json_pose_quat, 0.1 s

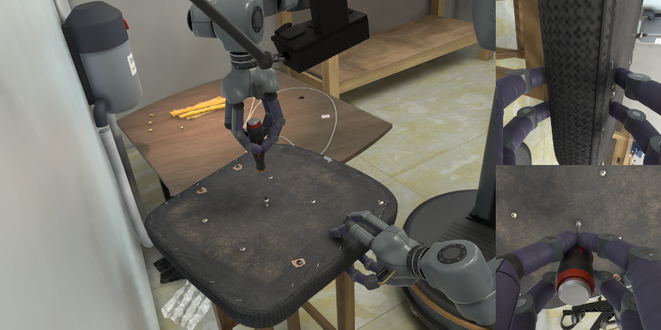R 679 -324 380, 0 0 -100, -91 40 0, 0, tips 23 -10 175, 22 8 174, -22 6 174, -22 -9 174. L 647 -111 167, -11 -90 -42, -5 -42 91, 63, tips 22 46 175, 22 -37 175, -22 -36 174, -22 46 175. Camera 1243 319 873, -53 -65 -54, -71 69 -14
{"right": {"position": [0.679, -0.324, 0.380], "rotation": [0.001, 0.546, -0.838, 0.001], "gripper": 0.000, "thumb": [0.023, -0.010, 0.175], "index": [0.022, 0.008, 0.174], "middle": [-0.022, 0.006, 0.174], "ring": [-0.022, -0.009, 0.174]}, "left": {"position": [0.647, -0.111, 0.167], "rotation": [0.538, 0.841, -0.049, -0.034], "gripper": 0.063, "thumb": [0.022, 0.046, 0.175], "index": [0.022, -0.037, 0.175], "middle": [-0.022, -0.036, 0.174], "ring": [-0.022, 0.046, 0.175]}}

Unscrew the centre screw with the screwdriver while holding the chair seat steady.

{"right": {"position": [0.679, -0.324, 0.378], "rotation": [0.002, 0.714, -0.700, -0.002], "thumb": [0.022, -0.001, 0.171], "index": [0.022, -0.008, 0.166], "middle": [-0.022, -0.007, 0.167], "ring": [-0.022, 0.009, 0.165]}, "left": {"position": [0.647, -0.111, 0.166], "rotation": [0.529, 0.846, -0.053, -0.033], "gripper": 0.049, "thumb": [0.022, 0.015, 0.167], "index": [0.022, 0.005, 0.159], "middle": [-0.022, 0.007, 0.155], "ring": [-0.023, -0.003, 0.161]}}
